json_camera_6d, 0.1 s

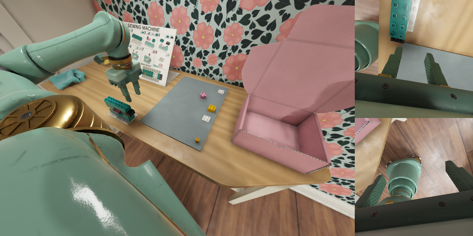R 413 142 134, 0 66 75, 66 56 -50, 110. L -178 -92 477, -1 66 75, 48 -66 58, 42. Base. Head 49 49. Camera 424, 0 -66 -75
{"right": {"position": [0.413, 0.142, 0.134], "rotation": [0.751, -0.496, 0.435, 0.660, 0.565, -0.496], "gripper": 0.110}, "left": {"position": [-0.178, -0.092, 0.477], "rotation": [-0.875, -0.369, 0.314, 0.484, -0.657, 0.578], "gripper": 0.042}, "base": [0.000, 0.000, 0.000], "head": [0.851, 0.851]}

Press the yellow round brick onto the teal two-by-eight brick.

{"right": {"position": [0.413, 0.142, 0.135], "rotation": [0.752, -0.496, 0.435, 0.660, 0.565, -0.495], "gripper": 0.110}, "left": {"position": [-0.128, -0.081, 0.476], "rotation": [-0.875, -0.366, 0.318, 0.485, -0.657, 0.577], "gripper": 0.042}, "base": [0.000, 0.000, 0.000], "head": [0.850, 0.851]}
